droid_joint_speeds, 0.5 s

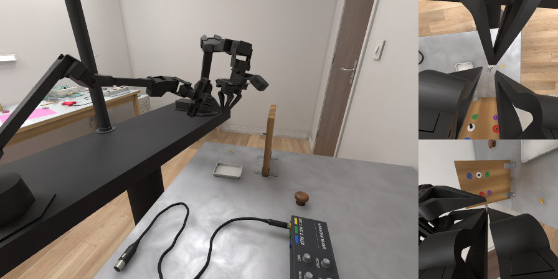R joints 79 48 53 -69 69 -7, 357 98 981, 91 11 -40, -37 -21 -90, 2. L joints 43 32 59 14 93 35, 386 94 983, -21 -13 -97, 13 98 -16, 20. Camera 683 -535 1188, -46 78 -42, 87 50 -3

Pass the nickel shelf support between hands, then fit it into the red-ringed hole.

[0.00, 0.00, 0.00, 0.00, 0.00, 0.00, 1.00, -0.01, 0.02, -0.09, 0.00, 0.06, 0.00, 0.70]
